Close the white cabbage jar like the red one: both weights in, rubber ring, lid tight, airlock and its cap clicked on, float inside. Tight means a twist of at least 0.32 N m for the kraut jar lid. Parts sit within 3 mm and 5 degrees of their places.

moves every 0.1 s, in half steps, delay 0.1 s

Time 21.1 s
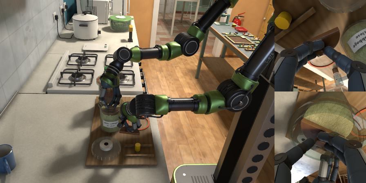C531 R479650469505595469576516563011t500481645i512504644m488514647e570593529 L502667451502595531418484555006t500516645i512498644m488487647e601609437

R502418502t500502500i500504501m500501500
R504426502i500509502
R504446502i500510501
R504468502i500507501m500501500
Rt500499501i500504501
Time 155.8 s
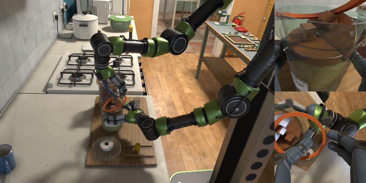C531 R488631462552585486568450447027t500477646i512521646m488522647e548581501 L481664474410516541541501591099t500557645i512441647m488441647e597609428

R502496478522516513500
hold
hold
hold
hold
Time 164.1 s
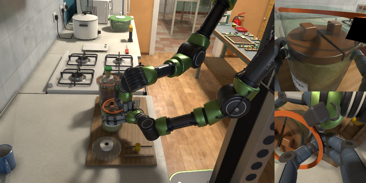C531 R493648455499599514563511423000t500498642i512499644m488499644e569593493 L481664474410515541541501591117t500567645i512434646m488434646e597609428

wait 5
L511496498
L517496495500498500500
L522496494500490500500
L521496496500478500500
L517494506500456500500
L512494513502438502500
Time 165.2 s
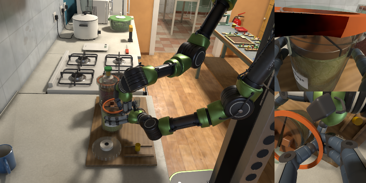C531 R493649455499599514563511424000t500498642i512499644m488499644e569593493 L483664473408516537538500593117t500567645i512434646m488434646e602611427

L503496515502434502500
L497502514500440500500
L490508508498458498500
L487508505
hold
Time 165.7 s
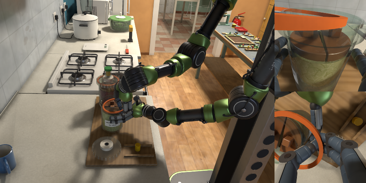C531 R493648455499599514563511424000t500498642i512499644m488499644e569593493 L483663475401515500500500600116t500567645i512434646m488434646e609612431

hold
L498498500
hold
hold
hold
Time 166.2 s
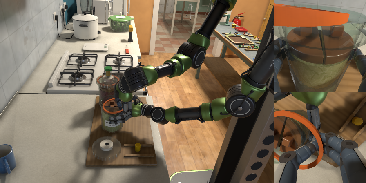C531 R493648455499599514563511424000t500498642i512499644m488499644e569593493 L481664475401515496496500600116t500567645i512434646m488434646e607612432

Lt500495500i500505500m500505500
Lt500494500
Lt500494500i500505500m500505500
L504498501t500495500i500505500m500505500
Lt500494500i500505500m500505500
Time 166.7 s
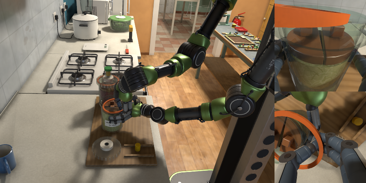C531 R493649455499599514563511424000t500498642i512499644m488499644e569593493 L481664475401515496496500600105t500561645i512439646m488439646e607612432

Lt500494500i500500501m500500501
Lt500493501i500506501m500506501
Lt500478501i500519502m500519502
Lt500464498i500532500m500532500
Lt500459495i500535499m500535499
Lt500459495i500535499m500535499
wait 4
R502484500495500497500
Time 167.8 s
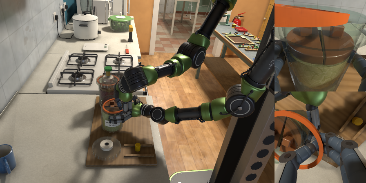C531 R493649455499599514563511424000t500498642i512499644m488499644e569593493 L481664475401515496496500600098t500556645i512441647m488441647e607612432

R500472502489500492500
R497464504484500489500
R497456505482500486500
R494452507480500486500
R494448509479500483500
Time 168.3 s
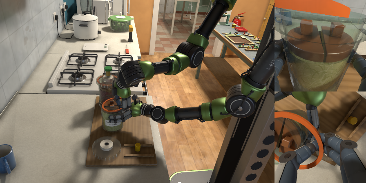C531 R493646456505600506564501423000t500498642i512498643m488499644e568593495 L481663475401515495495503600098t500556645i512441647m488440646e607612432

R492444511479500483500
R492444511479500483500
R489430512478500485500
R489432512480498488500
R490440508485498493500t500527481i500483489m500479487
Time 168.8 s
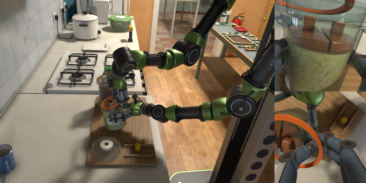C531 R491640458517598493562484424000t500497643i512496643m488499644e564592498 L481663475401515494494506600098t500555645i512441647m488439646e608612432

hold
hold
Rm500479486
R501468494
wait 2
R504472493501500504500
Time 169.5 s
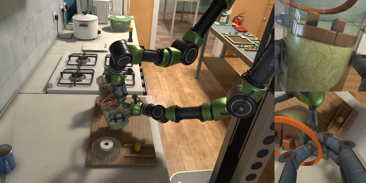C531 R490637459520597488562478425000t500496643i512495642m488499645e562592500 L481663475401515494495505600097t500554645i512440646m488438646e608612432

R504476489505500507500
R507480487507500507500
R507482487506500509500
hold
R504476491
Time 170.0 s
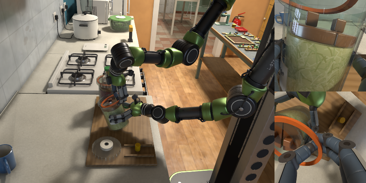C531 R491638459518598492563482424000t500496643i512494642m488499645e563592499 L481663474401515495495504600097t500554645i512440646m488438646e608612432

Rm500479486
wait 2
Lt500468497i500530500m500531501
Lt500475499i500524501m500526502
Lt500480500i500520501m500522502
Lt500484501i500518502m500520503
Lt500486501i500516502m500518502
Lt500488501i500515501m500517502
Lt500489501i500514502m500516502
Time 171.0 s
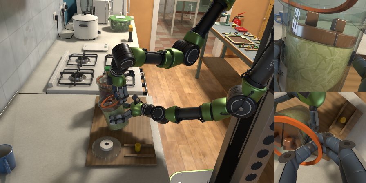C531 R491638459517598493563483424000t500496643i512494642m488499645e563592499 L481663474401515495495503600099t500554645i512439646m488437645e608612432

Lt500490501
Lt500491501i500514502m500516503
Lt500492501m500515503
R504476493 Li500513502
R504482489503500505500 Lm500516503
R507488485506500509500
R509494484510500512500t500528480 Lt500493501
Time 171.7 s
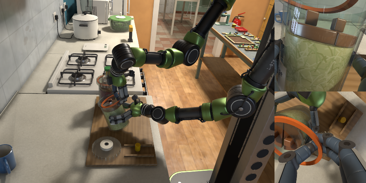C531 R491638458516598493563484424000t500497643i512494642m488499645e563592499 L481663474401515495496502600099t500553645i512439646m488436645e608612432

R511500484512500513500 Lm500515503
R509502486512500513500
R509504486512500513500
R506502489t500527481
R506500493505500505500
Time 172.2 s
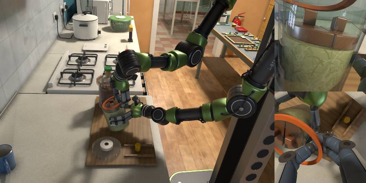C531 R493640456509600501564495423000t500498642i512494642m488499644e566593497 L482664473401515496496501600099t500553646i512438646m488436645e607612432

R503496496
hold
Rt500526482
hold
Lt500496501i500510502m500511502
Lt500499500i500503501m500504501
Lt500501500i500499500m500499500
Lt500502500i500498500m500498500
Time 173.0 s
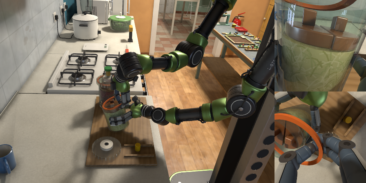C531 R493641456508600503564497423000t500498642i512494642m488499644e566593496 L481664474401515496496500600099t500553646i512438646m488436645e607612432

R502492498 Lt500504500i500497500m500498500
Lt500505500i500497500m500499501
hold
Lm500502502
Li500500501m500504502
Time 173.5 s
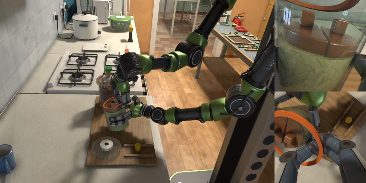C531 R493641456508600503564497423000t500499642i512495642m488498644e566593496 L481664474401515496496500600111t500558646i512433645m488427644e607612432

hold
Lm500506503
hold
R505492497500500502500 L504496503m500507503
R507494497 L505494503m500508502
R509494496501500504500 L508494502i500501500m500508502
R511494494 L510494502m500508502
R514496493503500507500 L512494500
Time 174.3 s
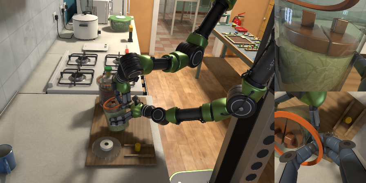C531 R493641456507600503564498423000t500499642i512494642m488498644e567593496 L482664474401516496496500600110t500558646i512433646m488430645e608612432

R516496493502500509500 L515494499
R518498491502500509500 L516496499
R520498490502498509500 L519496498i500503500
R520498490502498509500 L521496496
R522500490504500511500 L523496497m500503501
